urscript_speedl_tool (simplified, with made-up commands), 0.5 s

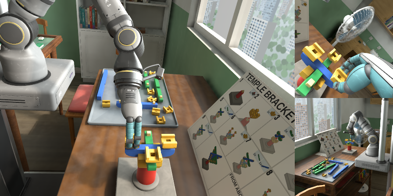R -3 319 355, 2 100 -9, 7 -9 -99, 28, tips 13 19 104, 20 59 106, 5 59 105. Base. Camera 493, 5 51 86, 100 -10 0

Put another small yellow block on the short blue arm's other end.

speedl(in_tool([0.002, -0.001, 0.001, -0.02, -0.05, 0.01]), a=5)
rq_move(160)
set_thumb([-0.002, -0.024, 0.005])
set_index([0.001, 0.011, 0.002])
set_middle([0.000, 0.011, 0.003])
set_base([0.000, 0.000, 0.000])
